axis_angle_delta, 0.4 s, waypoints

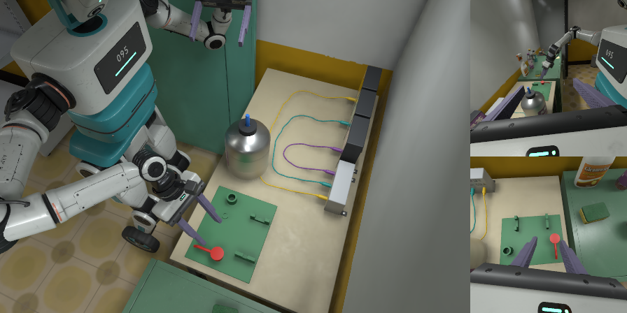R 502 -274 102, 48 -6 -87, -21 -98 -5, 60. L 346 165 346, 19 -93 -31, -98 -20 0, 128. Base. Camera 709 -528 927, -23 50 -83, 92 38 -3

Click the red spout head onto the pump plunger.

right position: 0.5 -2.8 -4.8; rotation: -0.25 -0.24 0.94 13.0
